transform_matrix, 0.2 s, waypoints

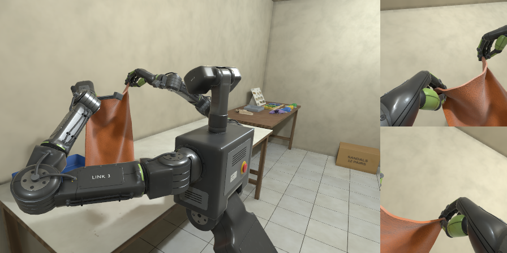R 530 -68 1320, 80 19 -57, 55 13 82, 0, tips 15 49 121, 21 58 126, 4 58 124, -12 53 122, -27 54 110. L 519 144 1276, 65 -51 -56, -55 19 -81, 0, tips 12 -50 120, 22 -56 126, 3 -59 124, -12 -52 122, -27 -54 109. Base. Camera -318 694 1438, 53 -81 -27, -83 -56 5
right matrix: -0.229 0.553 0.801 0.530 0.973 0.128 0.190 -0.068 0.002 0.824 -0.567 1.320; gripper: 0.000; thumb: 0.015 0.049 0.121; index: 0.021 0.058 0.126; middle: 0.004 0.058 0.124; ring: -0.012 0.053 0.122; little: -0.027 0.054 0.110
left matrix: -0.516 -0.553 0.654 0.519 -0.842 0.186 -0.507 0.144 0.159 -0.812 -0.562 1.276; gripper: 0.000; thumb: 0.012 -0.050 0.120; index: 0.022 -0.056 0.126; middle: 0.003 -0.059 0.124; ring: -0.012 -0.052 0.122; little: -0.027 -0.054 0.109
base: 0.000 0.000 0.000

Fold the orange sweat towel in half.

right matrix: -0.292 0.548 0.783 0.512 0.956 0.170 0.238 -0.068 -0.003 0.819 -0.574 1.314; thumb: 0.019 0.070 0.108; index: 0.020 0.039 0.117; middle: 0.005 0.050 0.121; ring: -0.013 0.053 0.122; little: -0.027 0.055 0.110
left matrix: -0.507 -0.535 0.676 0.503 -0.856 0.221 -0.467 0.147 0.100 -0.816 -0.570 1.284; thumb: 0.019 -0.071 0.108; index: 0.020 -0.037 0.117; middle: 0.004 -0.052 0.121; ring: -0.013 -0.052 0.122
